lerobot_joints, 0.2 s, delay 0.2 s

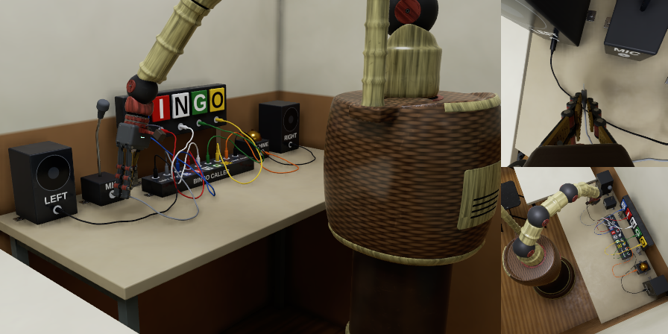R joints -33 48 40 55 29 33 -18, 583 449 855, -5 28 -96, 44 -85 -27, 10. Torso joints 388. Base. Camera -696 1089 1308, 73 -62 -27, -65 -76 0
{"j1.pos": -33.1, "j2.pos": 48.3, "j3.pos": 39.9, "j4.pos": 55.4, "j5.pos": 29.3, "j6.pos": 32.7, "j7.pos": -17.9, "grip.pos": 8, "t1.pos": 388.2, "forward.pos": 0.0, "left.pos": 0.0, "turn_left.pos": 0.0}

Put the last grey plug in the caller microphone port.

{"j1.pos": -26.9, "j2.pos": 55.3, "j3.pos": 37.6, "j4.pos": 50.0, "j5.pos": 36.1, "j6.pos": 32.8, "j7.pos": -12.0, "grip.pos": 0, "t1.pos": 388.2, "forward.pos": 0.0, "left.pos": 0.0, "turn_left.pos": 0.0}
